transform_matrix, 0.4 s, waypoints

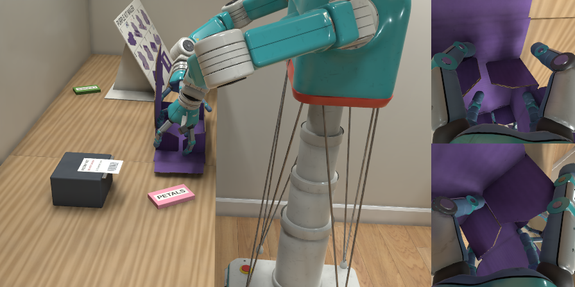R 425 -52 842, -7 76 -64, -5 64 77, 75, tips 0 -41 120, 86 0 117, 0 48 123, -70 0 122. L 424 156 845, 33 -21 -92, 64 76 5, 95, tips 0 55 123, 54 0 123, 0 -54 123, -54 0 123. Base. Camera 282 1343 1433, 2 -89 -45, -100 -5 6
right matrix: -0.996 -0.047 -0.071 0.425 -0.084 0.640 0.763 -0.052 0.010 0.767 -0.642 0.842; gripper: 0.075; thumb: 0.000 -0.041 0.120; index: 0.086 0.000 0.117; middle: 0.000 0.048 0.123; ring: -0.070 0.000 0.122
left matrix: -0.693 0.643 0.326 0.424 0.609 0.764 -0.212 0.156 -0.385 0.052 -0.921 0.845; gripper: 0.095; thumb: 0.000 0.055 0.123; index: 0.054 0.000 0.123; middle: 0.000 -0.054 0.123; ring: -0.054 0.000 0.123
base: 0.000 0.000 0.000

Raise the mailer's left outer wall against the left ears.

right matrix: -0.996 -0.043 -0.074 0.423 -0.084 0.644 0.760 -0.052 0.014 0.764 -0.645 0.837; gripper: 0.092; thumb: 0.000 -0.058 0.121; index: 0.080 0.000 0.121; ring: -0.064 0.000 0.125
left matrix: -0.689 0.650 0.322 0.425 0.604 0.760 -0.242 0.157 -0.402 0.028 -0.915 0.855
